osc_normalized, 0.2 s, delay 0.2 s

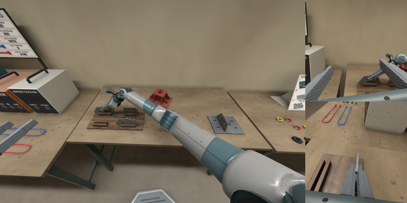R 699 306 72, 12 78 -62, 99 -15 0, 5. L 425 486 299, 97 -22 -7, -20 -95 23, 128. Base. Camera 137 -6 638, 73 -8 -68, -11 -99 0

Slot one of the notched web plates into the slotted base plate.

[0.001, 0.000, 0.083, 0.000, 0.000, 0.000, 1.00, 0.000, 0.000, 0.000, 0.000, 0.000, 0.000, -1.00, 0.000, 0.000, 0.000]
